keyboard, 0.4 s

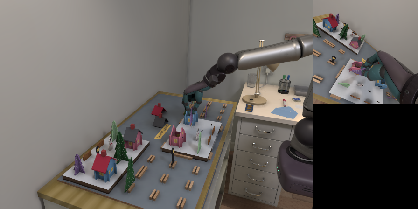R 141 426 932, -3 100 1, -92 -3 39, 0, tips 15 40 125, 24 53 126, 7 55 125, -10 41 56, -22 42 51. Base. Camera 631, 0 39 92, 100 0 0

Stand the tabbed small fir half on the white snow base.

> d53 f7 w82 j1 ring -1 2 0
